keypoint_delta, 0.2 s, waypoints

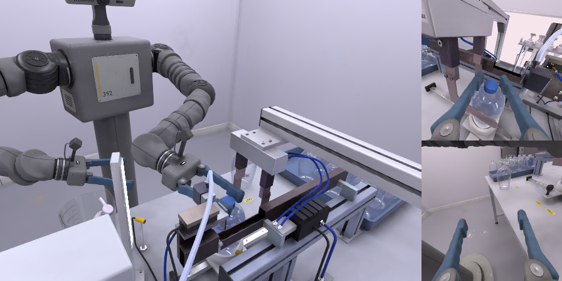R -249 477 683, 85 31 42, 44 0 -90, 124. L 63 375 444, 83 18 -53, -53 0 -85, 40. Camera 564, 2 45 89, 100 -5 0

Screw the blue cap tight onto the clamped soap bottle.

R500500500 L491501489539500561492500496
